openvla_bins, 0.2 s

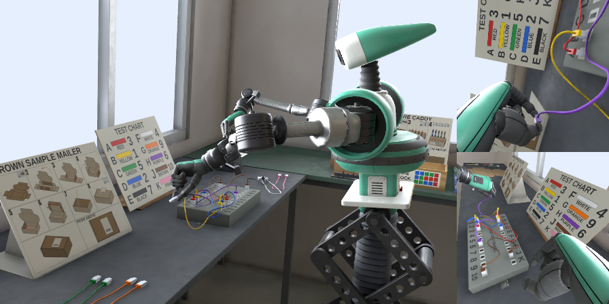R 27 -41 2262, 16 95 -27, -90 2 -44, 10, tips 15 29 124, 15 64 125, 7 43 74, -10 41 66, -21 39 60. L -160 137 1802, -50 84 -21, 70 26 -66, 2, tips 14 -34 124, 16 -57 125, 6 -44 68, -10 -40 60, -21 -39 55. Base. Camera 635, 6 -98 -21

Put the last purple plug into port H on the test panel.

128 128 128 128 128 128 25 128 128 128 128 128 128 128 128 128 128 128 128 128 128 128 155 98 149 152 123 104 1 128 126 127 128 130 127 128 128 127 128 128 127 128 128 127 128 128 128
